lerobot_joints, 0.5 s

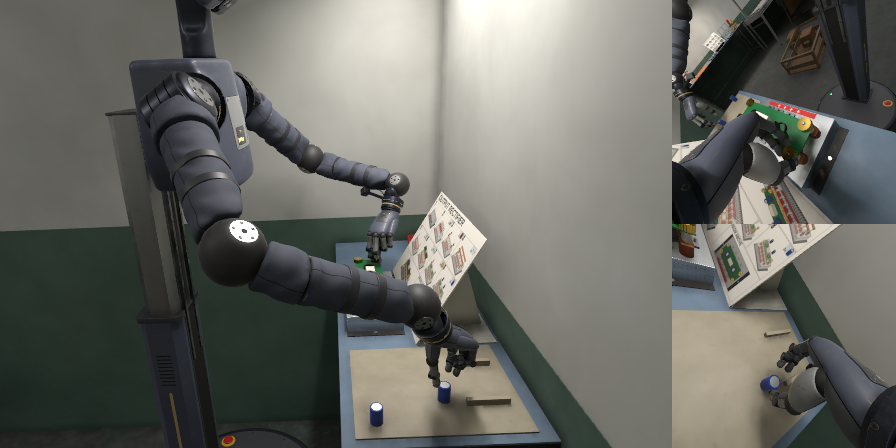R joints 35 51 -60 73 87 -34 -39, 544 -311 915, 0 0 -100, 74 67 0, 36, tips 15 21 125, 24 72 126, 6 73 125, -10 40 66, -22 39 60. L joints 37 37 -53 78 89 -83 -96, 450 185 956, 0 -1 -100, 51 86 0, 13, tips 21 -34 123, 23 -64 125, 4 -59 124, -10 -43 56, -22 -42 51. Torso joints 922. Base. Camera 369 -1039 1475, -3 95 -32, 100 2 -4
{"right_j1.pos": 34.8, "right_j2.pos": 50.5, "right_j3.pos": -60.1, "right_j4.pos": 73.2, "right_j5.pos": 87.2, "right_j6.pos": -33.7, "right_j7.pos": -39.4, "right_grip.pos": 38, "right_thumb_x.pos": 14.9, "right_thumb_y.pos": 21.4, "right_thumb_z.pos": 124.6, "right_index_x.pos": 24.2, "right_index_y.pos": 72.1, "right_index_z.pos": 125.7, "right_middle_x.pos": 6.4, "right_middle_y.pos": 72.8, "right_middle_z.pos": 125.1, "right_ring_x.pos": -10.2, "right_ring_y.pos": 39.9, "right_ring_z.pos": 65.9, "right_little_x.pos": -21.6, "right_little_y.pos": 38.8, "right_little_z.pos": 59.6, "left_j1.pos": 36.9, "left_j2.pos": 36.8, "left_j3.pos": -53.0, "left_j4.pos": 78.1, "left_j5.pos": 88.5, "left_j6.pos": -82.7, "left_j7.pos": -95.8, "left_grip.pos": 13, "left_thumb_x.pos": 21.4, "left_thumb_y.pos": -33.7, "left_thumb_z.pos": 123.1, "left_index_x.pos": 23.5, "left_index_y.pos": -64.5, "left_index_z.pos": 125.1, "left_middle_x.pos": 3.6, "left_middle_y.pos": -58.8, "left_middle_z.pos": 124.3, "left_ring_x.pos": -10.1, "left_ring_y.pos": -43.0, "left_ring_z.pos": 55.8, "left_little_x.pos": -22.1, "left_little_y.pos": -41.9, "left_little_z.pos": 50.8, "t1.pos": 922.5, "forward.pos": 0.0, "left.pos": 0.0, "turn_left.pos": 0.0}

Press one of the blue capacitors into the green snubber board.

{"right_j1.pos": 34.0, "right_j2.pos": 49.5, "right_j3.pos": -59.8, "right_j4.pos": 71.4, "right_j5.pos": 88.0, "right_j6.pos": -33.0, "right_j7.pos": -41.4, "right_grip.pos": 27, "right_thumb_x.pos": 14.9, "right_thumb_y.pos": 27.4, "right_thumb_z.pos": 124.6, "right_index_x.pos": 24.2, "right_index_y.pos": 66.1, "right_index_z.pos": 125.7, "right_middle_x.pos": 6.4, "right_middle_y.pos": 67.8, "right_middle_z.pos": 125.1, "right_ring_x.pos": -10.3, "right_ring_y.pos": 39.9, "right_ring_z.pos": 65.8, "right_little_x.pos": -21.3, "right_little_y.pos": 38.8, "right_little_z.pos": 59.7, "left_j1.pos": 37.0, "left_j2.pos": 36.7, "left_j3.pos": -53.4, "left_j4.pos": 78.1, "left_j5.pos": 88.6, "left_j6.pos": -83.7, "left_j7.pos": -96.6, "left_grip.pos": 0, "left_thumb_x.pos": 19.6, "left_thumb_y.pos": -41.7, "left_thumb_z.pos": 120.1, "left_index_x.pos": 22.6, "left_index_y.pos": -58.9, "left_index_z.pos": 123.1, "left_middle_x.pos": 4.4, "left_middle_y.pos": -54.7, "left_middle_z.pos": 122.2, "left_ring_x.pos": -10.2, "left_ring_y.pos": -43.2, "left_ring_z.pos": 55.7, "left_little_x.pos": -21.7, "left_little_y.pos": -41.9, "left_little_z.pos": 50.7, "t1.pos": 922.4, "forward.pos": 0.0, "left.pos": 0.0, "turn_left.pos": 0.0}
